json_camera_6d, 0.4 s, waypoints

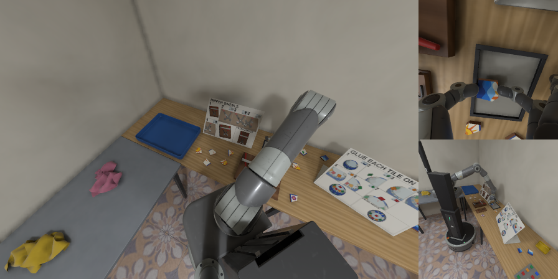R 477 96 1040, 0 61 79, 35 -74 57, 35, tips 0 -31 158, 30 123 158, 0 28 160, -30 123 158. Base. Head -25 53. Camera 923, 0 -61 -79
{"arm": {"position": [0.477, 0.096, 1.040], "rotation": [-0.938, -0.277, 0.208, 0.347, -0.743, 0.573], "gripper": 0.035, "thumb": [0.000, -0.031, 0.158], "index": [0.030, 0.123, 0.158], "middle": [0.000, 0.028, 0.160], "ring": [-0.030, 0.123, 0.158]}, "base": [0.000, 0.000, 0.000], "head": [-0.436, 0.917]}

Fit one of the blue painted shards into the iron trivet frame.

{"arm": {"position": [0.470, 0.102, 1.046], "rotation": [-0.937, -0.279, 0.210, 0.349, -0.742, 0.572], "gripper": 0.020, "thumb": [0.000, -0.021, 0.154], "index": [0.030, 0.123, 0.158], "middle": [0.000, 0.012, 0.153], "ring": [-0.030, 0.123, 0.158]}, "base": [0.000, 0.000, 0.000], "head": [-0.434, 0.917]}
